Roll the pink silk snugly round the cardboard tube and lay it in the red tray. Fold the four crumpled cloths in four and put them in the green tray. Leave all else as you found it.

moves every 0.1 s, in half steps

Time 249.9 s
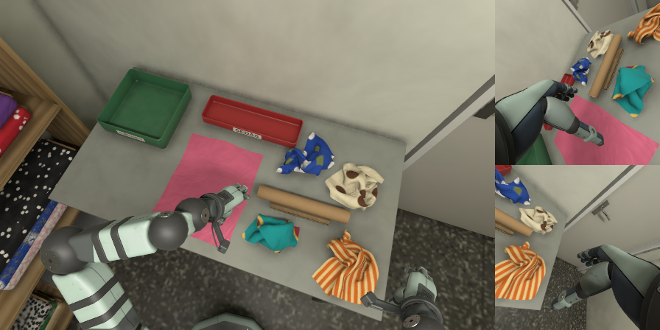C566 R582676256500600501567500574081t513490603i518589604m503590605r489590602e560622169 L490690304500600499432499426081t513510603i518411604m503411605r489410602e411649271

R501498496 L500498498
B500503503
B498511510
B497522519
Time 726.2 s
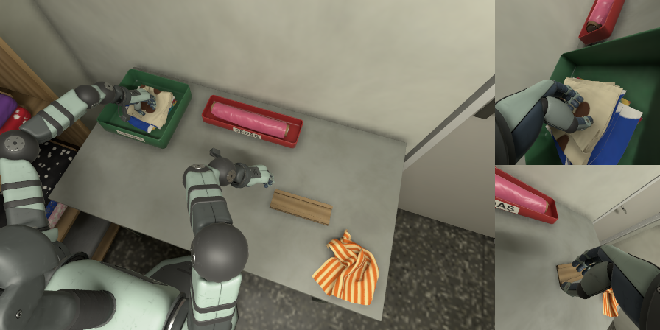C566 R505706331500600500594500534033t512517604i518562605m503562605r489562602e489621266 L405729411499600500429499429030t512482604i518440605m503439605r489439602e355662335

L501500496
hold
hold
L494498500
L485498502
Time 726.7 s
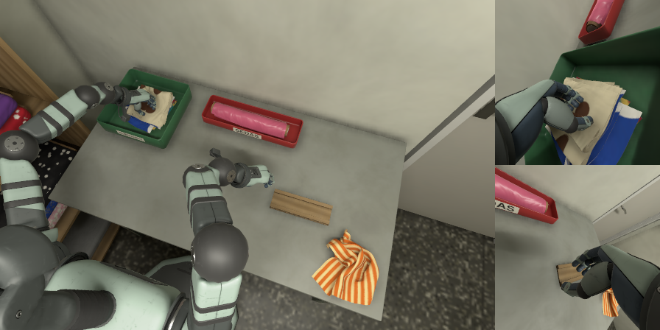C566 R505706331500600500594500534033t512517604i518562605m503562605r489562602e489620266 L405729411499600500429500429030t512482604i518440605m503439605r489439602e355662335

L476496506500500498500
L471494509
L469494509
L469494509
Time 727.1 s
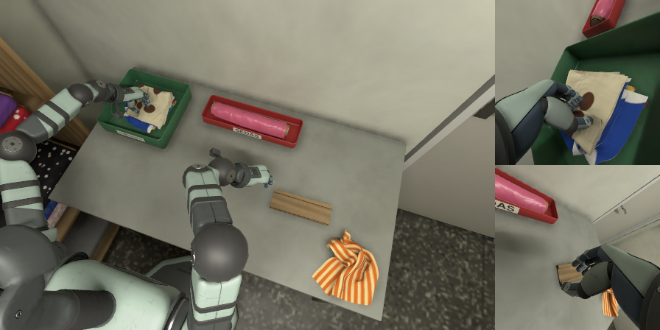C566 R505706331500600500594500534033t512517604i518562605m503562605r489562602e489620266 L399729413500600500429500429030t512482604i518440605m503439605r489439602e353663334

L469490509
L469490507
L469488509
L469488509
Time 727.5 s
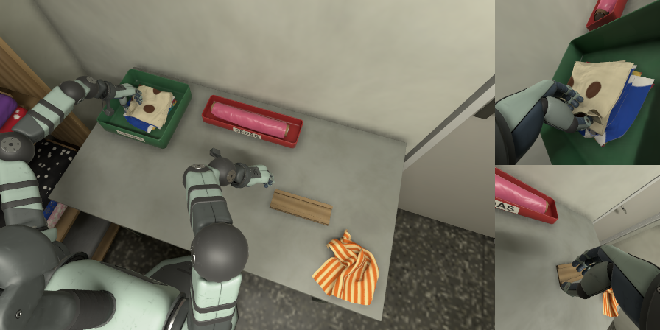C566 R505706331500600500594500534033t512517604i518562605m503562605r489562602e489620266 L393728415501600500429500429030t512482604i518440605m503439605r489439602e352663334

L471486509
L473484508
L476480506
L476478504
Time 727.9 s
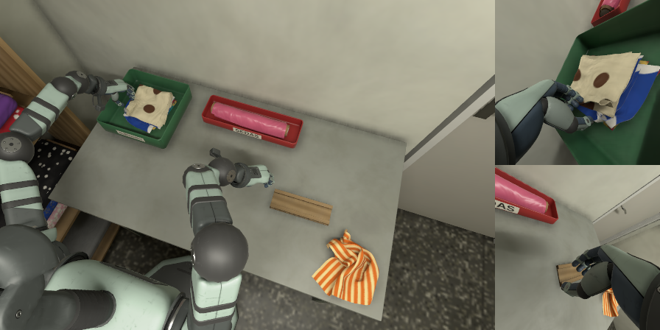C566 R505706331500600500594500534033t512517604i518562605m503562605r489562602e489620266 L385724418501600500429500429030t512482604i518440605m503439605r489439602e352663334

L484474500
L492470498
L500468494
L505466489500498500500
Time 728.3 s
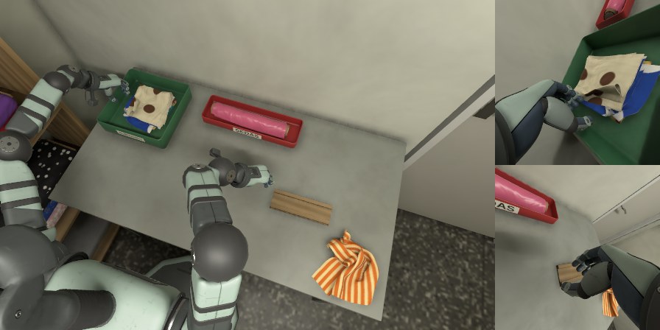C566 R505706331500600500594500534033t512517604i518562605m503562605r489562602e489620266 L383719418501600500429500429030t512482604i518440605m503439605r489439602e352660333

L510468486500494500500
L515472483502490499500
L520474480502488499500
L520476478502488499500
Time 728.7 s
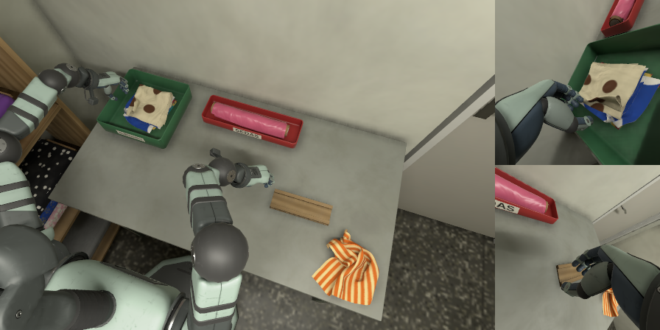C566 R505706331500600500594500534033t512517604i518562605m503562605r489562602e489620266 L386712415501600501434502425030t512482604i518440605m503439605r489439602e349656330

L522478479503488497500
L522478479503486497500
L522478479504486499500
L522478479504486499500
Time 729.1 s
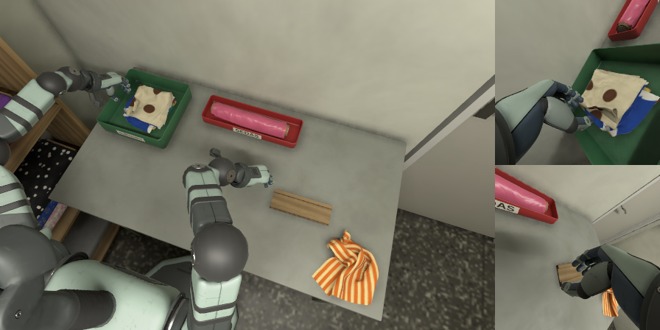C566 R505706331500600500594500534033t512517604i518562605m503562605r489562602e489621266 L390708412503600503441504419030t512482604i518440605m503439605r489439602e346652327

L521478481502488499500
L519480482502490499500
L514486485500492498500e498502500
L509490490500494498500e498506501
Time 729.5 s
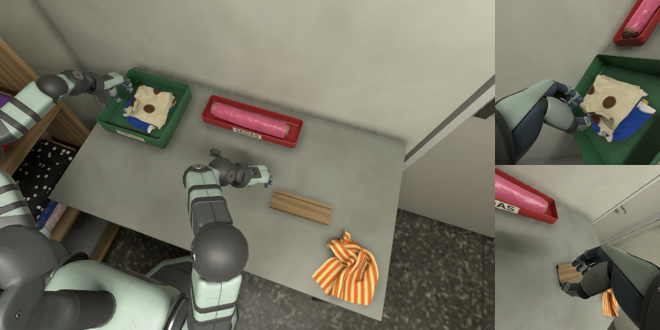C566 R505706331500600500594500534033t512517604i518562605m503562605r489562602e489621266 L394704408503600506449507414030t512482604i518440605m503439605r489439602e344650325

L504496493e502500500
hold
hold
L502498499
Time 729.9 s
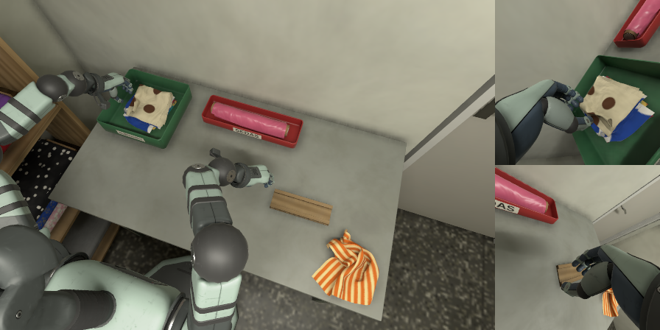C566 R505706331500600500594500534033t512517604i518562605m503562605r489562602e489621266 L395704407504600506450507413030t512482604i518440605m503439605r489439602e344650325

L502500499t500499500
L506508500500506502500
L510518501498512501500i500501500m500502500r500502500
L515532504497518503500t500496500i500502500m500501500
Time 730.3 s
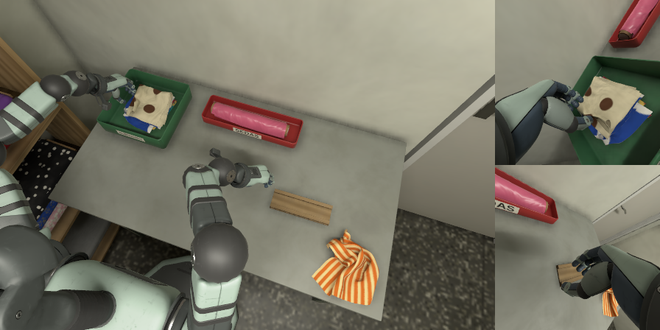C566 R505706331500600500594500534033t512517604i518562605m503562605r489562602e489621266 L396707408503600505445506417028t512481604i518441605m503440605r489440602e345651326

L517542504495522505500t500499500i500501500m500501500
L519544505495524505500t500498500m500501500r500501500
L519544505497524503500t501494499i500503500m500503500
L516546502498516501500t500499500i499500500m500501500
